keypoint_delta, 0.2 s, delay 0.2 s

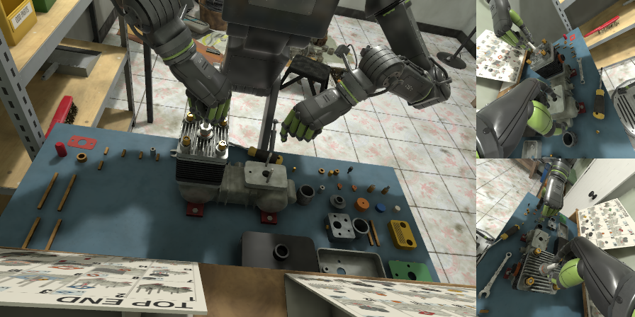R 11 412 461, -1 100 0, 97 1 -26, 9, tips 15 30 124, 15 64 126, 6 44 73, -10 39 65, -22 39 59. L 233 480 518, 0 100 0, 95 0 30, 39, tips 15 -10 124, 15 -84 125, 7 -43 74, -10 -40 66, -21 -39 60. Base. Camera 662, 13 74 66, 98 -18 0

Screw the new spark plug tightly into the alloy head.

R500500500509500481496500520t499499500i500500500m500500501r500501501l500500500 L500500500t500501501i500500500m500500499r500500499l500500500 B500500500
